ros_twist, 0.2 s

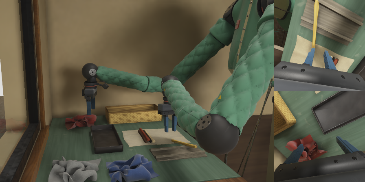R 854 -198 112, 0 0 -100, 0 100 0, 110. L 450 -10 71, -2 9 -100, 91 41 2, 31. Base. Camera 599 1159 467, 1 -98 -18, -100 -1 1

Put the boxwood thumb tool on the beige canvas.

right_twist: {linear: {x: 0.000, y: 0.000, z: 0.000}, angular: {x: 0.00, y: 0.00, z: 0.00}}
right_gripper: {position: 0.110}
left_twist: {linear: {x: -0.084, y: 0.060, z: -0.002}, angular: {x: 0.09, y: -0.03, z: 0.18}}
left_gripper: {position: 0.031}
cmd_vel: {linear: {x: 0.000, y: 0.000}, angular: {z: 0.00}}
